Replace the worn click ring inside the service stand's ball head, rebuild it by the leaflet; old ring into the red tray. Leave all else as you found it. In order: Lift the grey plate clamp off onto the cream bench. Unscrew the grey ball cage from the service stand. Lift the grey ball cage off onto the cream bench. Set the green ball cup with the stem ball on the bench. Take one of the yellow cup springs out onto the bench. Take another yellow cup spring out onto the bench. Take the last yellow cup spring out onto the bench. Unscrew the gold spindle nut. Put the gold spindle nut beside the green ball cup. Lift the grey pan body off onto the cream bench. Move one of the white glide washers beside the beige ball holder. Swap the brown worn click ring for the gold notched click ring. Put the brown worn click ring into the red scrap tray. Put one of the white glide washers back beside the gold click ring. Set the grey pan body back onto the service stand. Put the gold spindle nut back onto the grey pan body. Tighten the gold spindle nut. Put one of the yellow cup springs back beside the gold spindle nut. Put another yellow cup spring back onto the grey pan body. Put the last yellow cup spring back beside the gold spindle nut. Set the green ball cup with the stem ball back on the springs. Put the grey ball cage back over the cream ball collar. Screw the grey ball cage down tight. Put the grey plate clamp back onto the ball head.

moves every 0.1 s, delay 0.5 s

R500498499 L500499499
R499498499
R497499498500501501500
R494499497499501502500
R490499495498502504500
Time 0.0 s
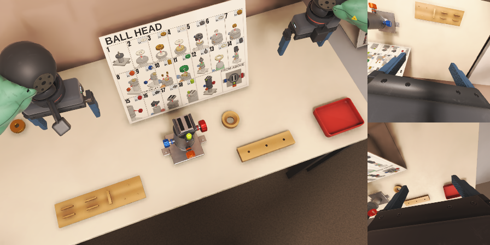C568 R587690383500600500597500526110e690652313 L439667318500600500403500474110e363631218

R485499493498504505500
R481499492497505507500e493499506
R477498490496506508500e493498506
R473497488495507509500e492499507
R470496487493508511500e491501508
R467495485492509512500e490502509
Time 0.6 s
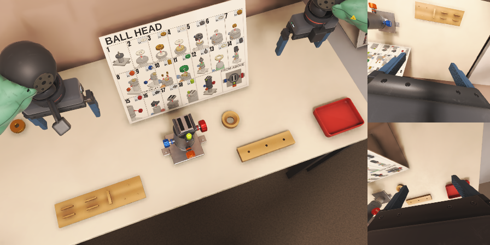C568 R584690382497600498597504524110e690653313 L439667318500600500403500474110e363631218

R464493483490511512500e491503509
R460490481488512513500e489501510
R458487480486513514500e489501510
R456484479484515514500e489503510
R455481478481516514500e489503510
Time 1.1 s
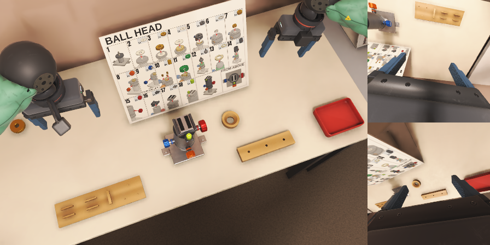C568 R570690377480598491597521511110e688652315 L439667318500600500403500474110e363631218

R454478477478517514500e487503511
R454474478475517514500e488504511
R455471480472518513500e486505512
R456467482470519512500e487504511
R457465484467519511500e485505512
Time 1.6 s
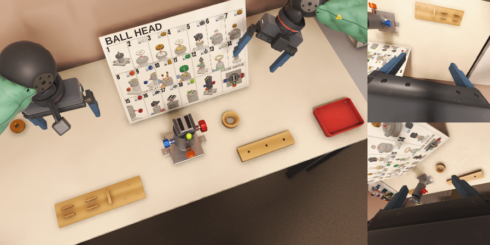C568 R549685367454586477589542480110e684652319 L439667318500600500403500474110e363631218

R459462487463519510500e484506513
R461462491460518508500e484507513
R462462496457518507500e484507513
R466465501455517506500e483508513
R468467505453516505500e483508513
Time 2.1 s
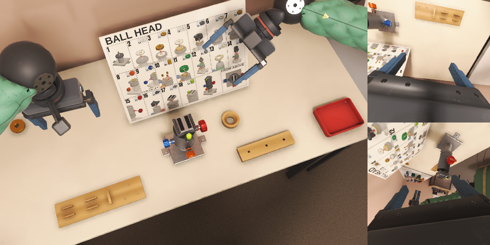C568 R523671356426556462563538433110e678652323 L439667318500600500403500474110e363631218

R471472509451516503500
R474477513449515502500
R475483517448513501500
R477491519447512500500
R478498519445512500500
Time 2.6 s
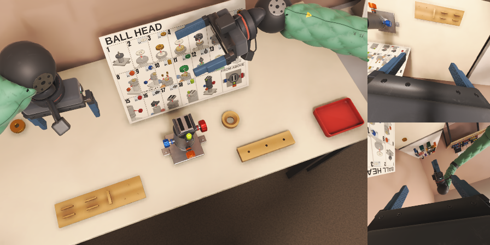C568 R502651353408515464532478408110e671653328 L439667318500600500403500474110e363631218

R479506518444512499500
R481515516445511497500
R483522513444511496500
R485527510445512495500
R487526505450513493500e480502509
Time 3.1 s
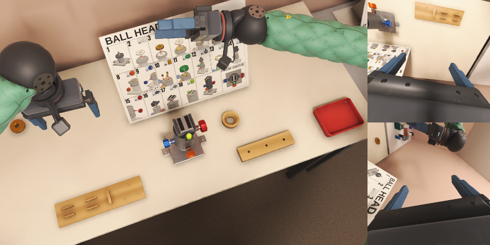C568 R487641361401490489513409461110e663655334 L439667318500600500403500474110e363631218

R491523501456515491500e482492506
R495520497462515490500e482482503
R499519492463516489500e482479502
R502521488465517488500e482481502
R506521484467517487500
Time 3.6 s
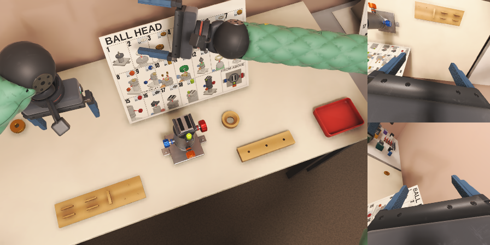C568 R476651370402502518509419558110e654658338 L439667318500600500403500474110e363631218

R509521481470517486500
R511520477472517486500
R514517475475517486500
R517515473476517485500
R518512473479516485500
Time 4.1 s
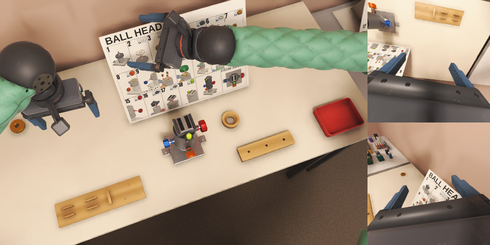C568 R473664368413539531524478595110e646650340 L439667318500600500403500474110e363630218

R519511472481515485500
R520508472483515485500
R520505474486514486500e486493501
R520503474488513486500e487494501
R520502475489512486500e487494501
